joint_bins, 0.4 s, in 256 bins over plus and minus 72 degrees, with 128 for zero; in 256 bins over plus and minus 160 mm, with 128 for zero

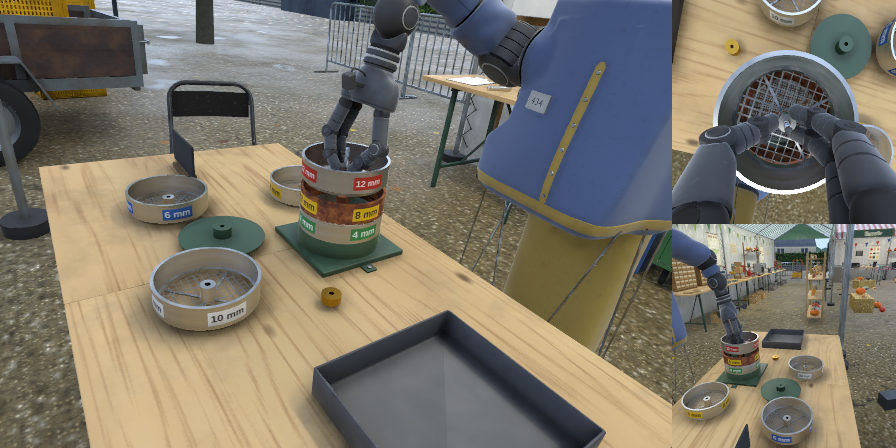R joints 129 25 -115 126 -63 9 -101, 653 -36 170, 26 4 -97, 32 -95 4, 9, tips 0 -16 175, 15 15 177, -15 16 177. Torso joints 508. Camera 1049 622 445, -45 -76 -46, -88 46 9

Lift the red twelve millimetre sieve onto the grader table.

136 128 132 122 123 142 123 0 128 128 128 128 128 128 128 128 128 129
